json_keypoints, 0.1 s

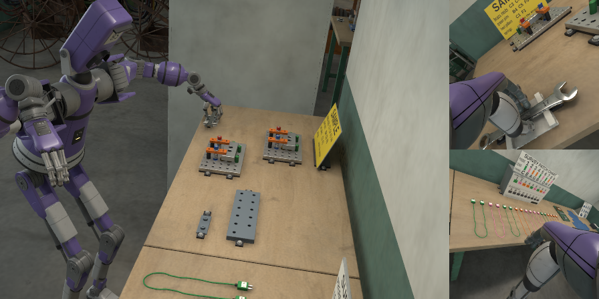R 375 -406 318, 0 0 -100, 92 -38 0, 96, tips 15 -12 123, 21 106 124, 4 106 125, -13 107 122. L 253 686 22, 0 1 -100, -94 -34 0, 23, tips 15 -28 125, 24 -66 125, 6 -66 125, -10 -40 66. Base. Camera 1193 -1091 954, -38 79 -48, 88 47 7
{"right": {"points": [374.7, -406.7, 438.4, 321.4, -384.1, 318.4, 428.6, -428.5, 318.4], "thumb": [15.0, -12.1, 123.1], "index": [21.1, 105.7, 124.2], "middle": [4.0, 106.3, 125.3], "ring": [-12.5, 106.7, 121.6]}, "left": {"points": [252.4, 685.6, 142.0, 232.1, 678.9, 22.0, 272.9, 693.5, 22.1], "thumb": [15.2, -27.8, 124.7], "index": [23.9, -66.0, 125.4], "middle": [6.1, -66.3, 125.1], "ring": [-9.7, -40.1, 66.1]}, "base": [0.0, 0.0, 0.000]}

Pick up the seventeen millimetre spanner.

{"right": {"thumb": [14.9, -12.0, 123.1]}, "left": {"points": [251.8, 686.8, 143.0, 235.4, 680.6, 23.1, 267.8, 692.2, 23.0], "thumb": [15.2, -32.8, 124.7], "index": [23.9, -61.0, 125.4], "middle": [6.1, -61.3, 125.1], "ring": [-9.8, -40.1, 66.2]}, "base": [0.0, 0.1, 0.000]}
